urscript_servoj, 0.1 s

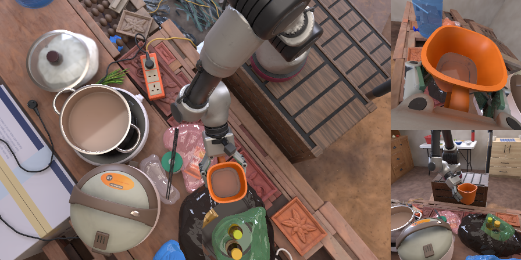R joints 0 20 139 101 48 27, 650 118 254, 37 73 -58, 89 -46 -1, 91. Camera 730 100 1308, -9 -13 -99, -78 62 -1
servoj([-0.0087, 0.3409, 2.4176, 1.7587, 0.8325, 0.4715])
rq_move(49)

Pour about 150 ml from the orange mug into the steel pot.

servoj([0.1200, 0.3374, 2.3915, 1.6924, 0.8278, 0.5362])
rq_move(70)
